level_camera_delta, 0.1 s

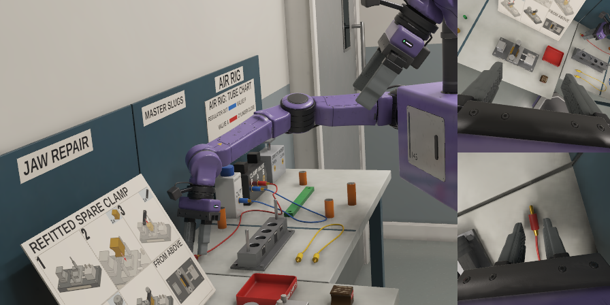R -134 623 1629, -17 95 -27, -84 0 54, 30. L 211 198 1181, -59 79 15, 13 -9 99, 94. Base. Camera 653, -2 23 97, 100 8 0

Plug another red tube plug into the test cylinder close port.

R497515497500499500500 L500500500 B500500500
